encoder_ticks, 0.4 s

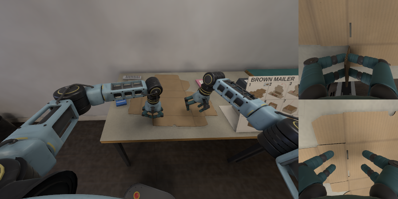R joints 75 20 -76 54 80 -86 -69, 599 -135 44, -2 13 -99, -19 97 13, 60, tips 19 -38 120, 19 38 120, -19 38 120, -19 -38 120. L joints 75 30 -85 92 -104 87 -17, 486 93 36, 1 0 -100, 20 -98 0, 0, tips 19 5 108, 19 -8 108, -19 -7 108, -19 6 107. Torso joints 631. Base. Camera 132 20 552, 67 18 -72, 25 -97 0
2905,2276,1182,2664,2963,1072,1266,60,19,-38,120,19,38,120,-19,38,120,-19,-38,120,2898,2388,1082,3097,866,3043,1858,0,19,5,108,19,-8,108,-19,-7,108,-19,6,107,631,0,0,2048

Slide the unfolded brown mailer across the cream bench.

2923,2273,1255,2499,3029,1067,1172,60,19,-38,120,19,38,121,-19,38,120,-19,-38,120,2888,2448,1068,3246,859,3053,1865,0,19,-4,101,19,6,97,-19,5,97,-19,-5,98,631,0,0,2048
